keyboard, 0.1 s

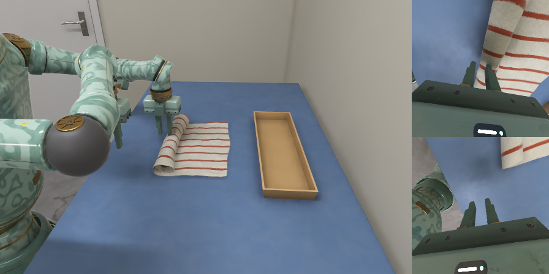R -251 412 656, 0 100 -1, 99 -1 -11, 22. L -146 494 860, 0 100 -1, 99 0 -12, 22. Base. Camera 549, -1 52 86, 100 2 0

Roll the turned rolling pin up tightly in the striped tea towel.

L> d17 s2
